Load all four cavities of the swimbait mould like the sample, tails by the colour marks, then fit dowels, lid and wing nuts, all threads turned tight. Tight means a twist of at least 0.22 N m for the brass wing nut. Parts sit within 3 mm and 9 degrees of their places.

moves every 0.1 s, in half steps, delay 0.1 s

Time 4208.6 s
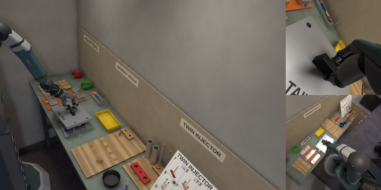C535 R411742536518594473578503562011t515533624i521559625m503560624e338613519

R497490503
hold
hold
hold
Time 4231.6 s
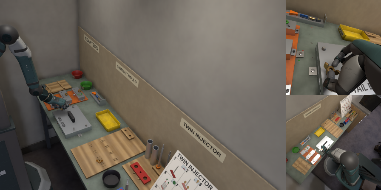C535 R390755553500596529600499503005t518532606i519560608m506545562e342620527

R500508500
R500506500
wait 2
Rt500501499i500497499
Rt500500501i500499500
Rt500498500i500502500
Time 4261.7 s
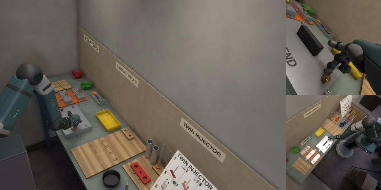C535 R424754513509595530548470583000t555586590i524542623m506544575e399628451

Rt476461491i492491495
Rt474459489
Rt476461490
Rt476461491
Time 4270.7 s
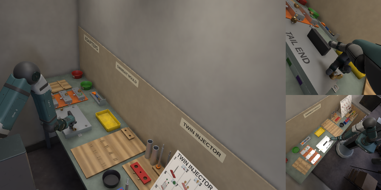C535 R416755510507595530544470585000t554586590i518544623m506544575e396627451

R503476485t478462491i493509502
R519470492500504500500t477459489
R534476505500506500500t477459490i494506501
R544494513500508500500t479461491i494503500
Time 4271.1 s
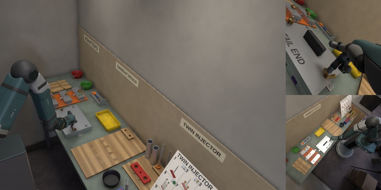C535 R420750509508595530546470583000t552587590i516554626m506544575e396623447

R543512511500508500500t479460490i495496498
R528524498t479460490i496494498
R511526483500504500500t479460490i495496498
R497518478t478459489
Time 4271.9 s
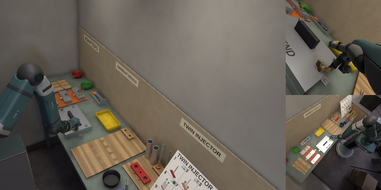C535 R424754506509595530550470581000t552587590i515560627m506544575e400627449

R480502476498498500500t479460490i497486496
Rt479460490i498481495
R486502484t478458489i500476494
Rt480459490
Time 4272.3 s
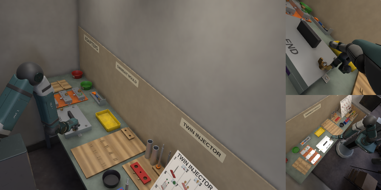C535 R423754504509595530550470581000t552587590i514567628m506544575e399626449

Rt480459490i501474493
R490502490t478458489i502467490
R504500507t479459490i501466489
R515496521498500500500t479459490i497467489
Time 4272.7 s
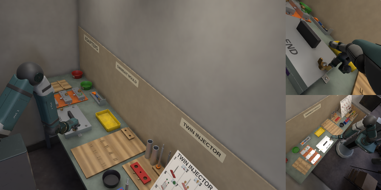C535 R424754506509595530550470581000t554586590i526558628m506544575e400626449

R514478519t475458489i487474489
R501458512t474459489i486480490
R472462520500492500500t476460491i489483491
R443484539500484500500t476460490i495495496
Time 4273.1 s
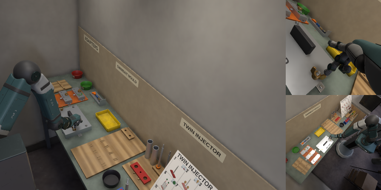C535 R425748509509595529550470582000t555586590i521538621m506544575e398624446

R416500559500478500500t476461490i494504501
R400500566500474500500t476460490i492508503
R390500569500472500500t475459490
R388500571500474500500t478460491i494500499
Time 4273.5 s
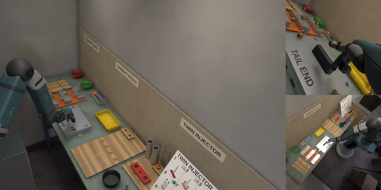C535 R408748521505595530535471589000t553587590i517548625m506544575e391623449

R387500575500474502500t478460490i495500499
R394500578502476502500t477459489i495501500
R429502591502484502500t477458489i494502500
R469502605t479460490
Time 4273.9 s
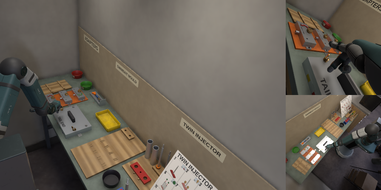C535 R386748537499595530519470594000t552587590i516555626m506544575e381626455

R498500595t479460490i495499499
R509500572t477458489
R510498539t479460490i495497499
Rt479460490
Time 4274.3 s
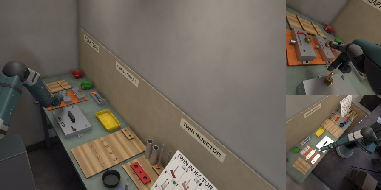C535 R386749555498595530518470594000t552587590i515558627m506544575e379634462

Rt478458489i495497499
Rt479459490
R500504500t479459490
R500522500t478458489i496496498
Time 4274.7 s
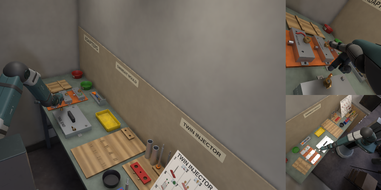C535 R386748555498595531518470594000t552587590i515558627m506544575e379634462

R500538502t478458489
R506532509t479459490
R518514517500502500500t480459490i495496499
R533502511500506500500t478457489
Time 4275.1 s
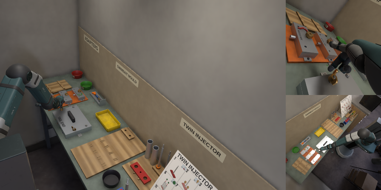C535 R387754557499595531519470594000t552587590i516556626m506544575e380639465

R543500501500508500500t479459490i495497499
R539500481500506500500t479459490i495497499
R527500464500506500500t478457489i495497499
R504500454500502500500t479459490
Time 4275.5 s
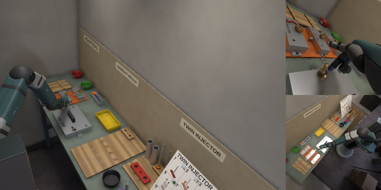C535 R395754555500595531523470593000t552587590i515559627m506544575e383639465

R484500454500498500500t479459489
R465500471500494500500t478457489
R454500494500492500500t478457489
R455500520500492500500t479458489
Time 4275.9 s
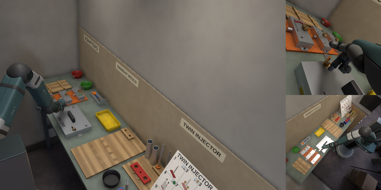C535 R390754547499595531521470593000t552587590i516556627m506544575e382636462

R460500541500492500500t479459490i496496499
R484500550t479458489i495497499
R510500549500500500500t479459490
R534500534500506500500t479458489i496497498
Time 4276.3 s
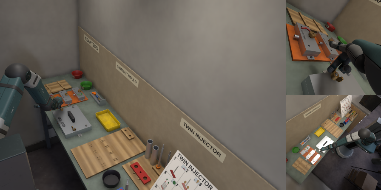C535 R386754556498595531518470594000t552587590i516554626m506544575e380639465

R546500515500508500500t478457489i495497498
R546500486500508500500t479459490
R536498466500506500500t479458489i495497499
R513498454t478457489i495498499
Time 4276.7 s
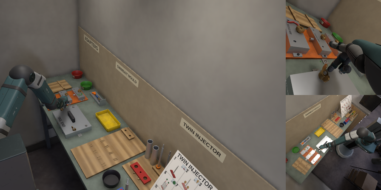C535 R394754556500595531523470593000t552587590i516555626m506544575e383640465

R492500453t478457489
R470500465500496500500t478457489i496497499
R456500485500492500500t479459490
R453500510500490500500t479459489
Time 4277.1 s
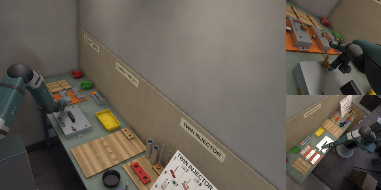C535 R391754548500595531522470593000t552587590i515558627m506544575e383636463

R456500534500492500500t479459490i496495498
R474502551t479458489i496497499
R499502553t478457489i495498499
R527500539500504500500t479459490i496495498
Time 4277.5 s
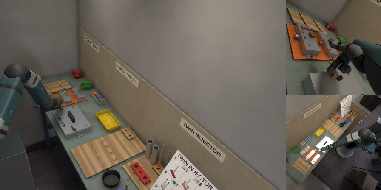C535 R385754554498595531518470594000t552587590i516554626m506544575e379637464

R543498521500508500500t479459490i496495498
R548500496500508500500t479459490i496495498
R539500473502508500500t478457489i495497499
R521500457t478457489i495498499
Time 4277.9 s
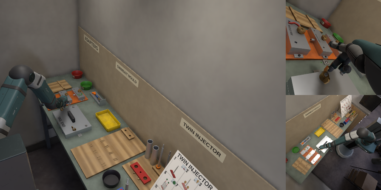C535 R394754557500595530522470593000t552587590i516556627m506544575e382640465

R500500451t479459490i496497499
R478500462500496500500t479459489
R460500476498494500500t479459490i496496498
R453500500498492500500t479458489
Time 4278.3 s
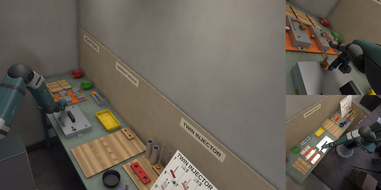C535 R392754548500595531522470593000t552587590i515558627m506544575e383636463

R456500524500492500500t479459490i496494498
R465500546500492500500t478457489i496495499
R489500553t479458490i495497499
R518500545500502500500t479459490i496497498
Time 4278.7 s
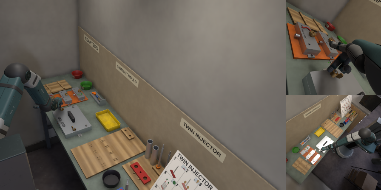C535 R385754553498595530518470594000t552587590i516554626m506544575e380637464

R539500529500506500500t477457489
R548500504500508500500t478457489i496494497
R545500482502508500500t479459490i496493498
R529498463502506500500t480458489i495496499
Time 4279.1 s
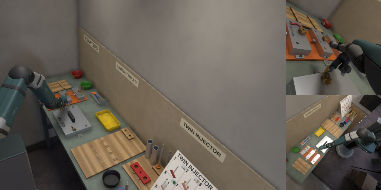C535 R393755557500595530522471593000t552587590i516554626m506544575e382640465

R508500451t478457489i495497499
R485500456500498500500t479459490i496497499
R467500468500494500500t479459490
R455500491498492500500t478457489i496496498
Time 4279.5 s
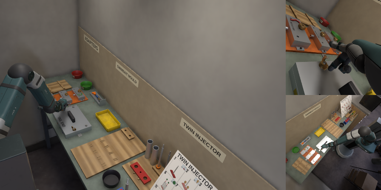C535 R392754548500595531522470593000t552587590i515558627m506544575e382636463

R454500514498492500500t479459490i496495498
R459502539500492500500t479459490i496494498
R478502552t478457489i496495498
R509500549500500500500t478457489
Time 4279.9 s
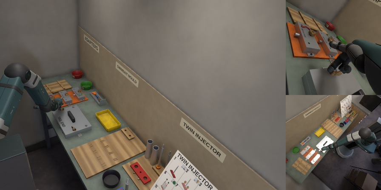C535 R385754552499595531518470594000t552587590i516553626m506544575e380637463

R533498538500506500500t479458489i496496498
R538500516500506500500t479459490i495495498
R534500495500506500500t478457489i496494498
R525500484t479459490i496493497
